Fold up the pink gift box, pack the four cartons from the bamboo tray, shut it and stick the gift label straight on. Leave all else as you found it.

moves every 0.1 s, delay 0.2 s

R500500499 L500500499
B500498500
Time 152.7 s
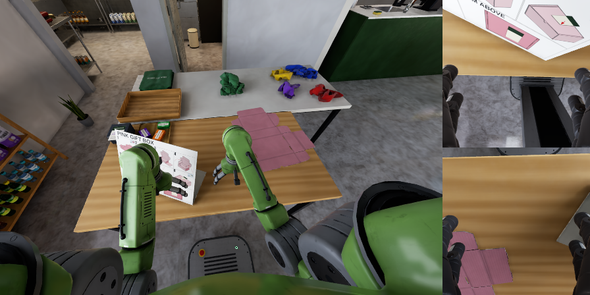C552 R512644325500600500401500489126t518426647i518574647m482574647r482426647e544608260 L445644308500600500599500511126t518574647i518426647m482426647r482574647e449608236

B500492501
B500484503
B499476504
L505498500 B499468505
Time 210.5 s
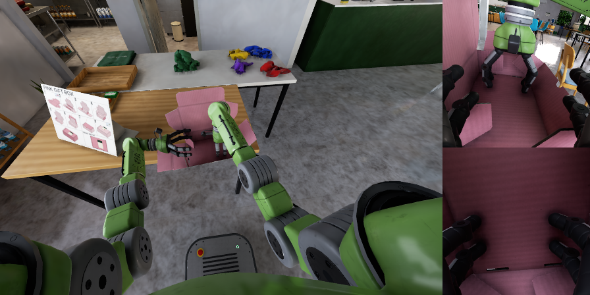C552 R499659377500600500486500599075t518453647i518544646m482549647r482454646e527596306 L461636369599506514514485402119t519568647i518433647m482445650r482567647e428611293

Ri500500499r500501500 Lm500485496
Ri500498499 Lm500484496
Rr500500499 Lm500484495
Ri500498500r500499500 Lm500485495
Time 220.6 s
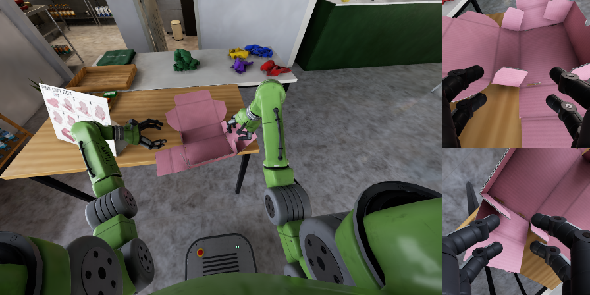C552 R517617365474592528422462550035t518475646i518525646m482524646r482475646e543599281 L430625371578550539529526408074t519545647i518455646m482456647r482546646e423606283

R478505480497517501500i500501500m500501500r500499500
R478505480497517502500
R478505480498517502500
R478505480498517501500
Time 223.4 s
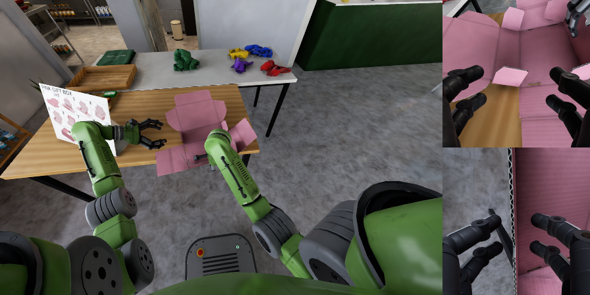C552 R491650350489594533471465589030t518477646i518524646m482523646r482476646e538615268 L430625371578550539530526408074t519545647i518455646m482456647r482546646e423607283

Ri500496500m500496500r500504500
Rt500503500i500495500m500496500r500504500
Rt500504500i500495500m500496500r500504500
Rm500496500r500504500
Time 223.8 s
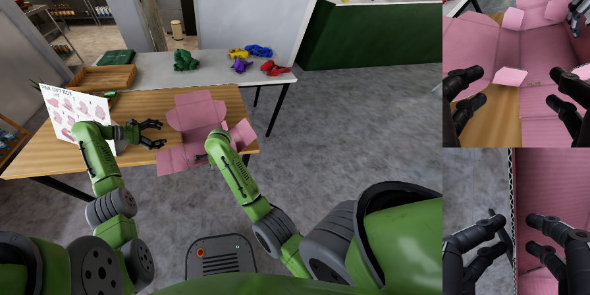C552 R491650350489594533471465589021t518482646i518518646m482518646r482481646e538615268 L430625371578550539530526408074t519545647i518455646m482456647r482546646e423607283

Rt500503500i500495500m500496500r500504500
Rt500503500i500495500m500496500r500504500
Rt500503501i500495500m500495500r500505500
Rt500503501i500495500m500495500r500505500
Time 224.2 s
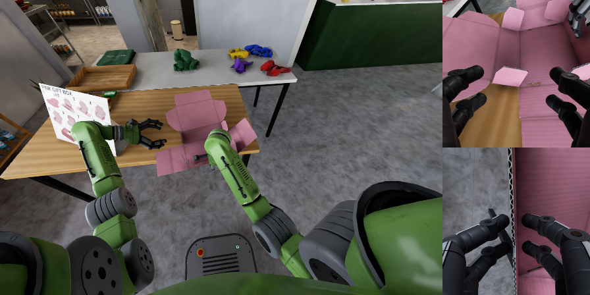C552 R491650350489594533471465589012t518486646i518513646m482514646r482486646e538615268 L430625371578550539530526408074t519545647i518455646m482456647r482546646e423607283

Rt500504500i500495500m500495500r500505500
Rt500505500i500495500m500495500r500505500
Rt500505500i500496500m500495500r500505500
Rt500501499i500498499m500499499r500502499
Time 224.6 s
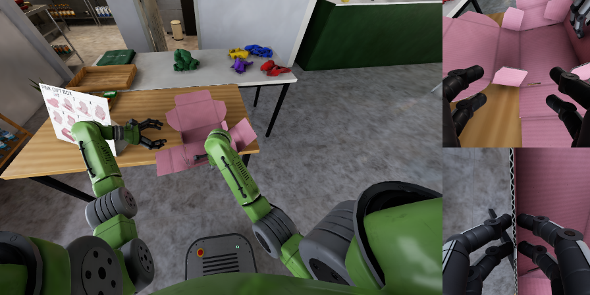C552 R491650350489594533471465589002t518490647i518508647m482508647r482490647e538615268 L430625371578549539530526408074t519545647i518455646m482456647r482546646e423607283

Rt500505497i500491496m500492496r500509496
Rt500510494i500483491m500485491r500516491
Rt500513494i500479489m500481490r500520490
Ri500480489
